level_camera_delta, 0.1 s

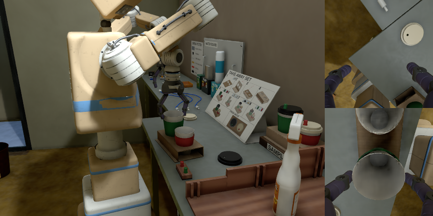R 37 358 1036, 0 100 1, -94 1 -34, 79, tips 0 -49 146, 0 47 147. L 10 308 1347, 0 100 -1, 92 0 -39, 94, tips 0 56 146, 0 -55 147. Base. Camera 487, -1 30 95, 100 2 0

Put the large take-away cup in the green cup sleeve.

R500506500500500500497t500500500i500499500 L500500500500500500501t500500500i500500500
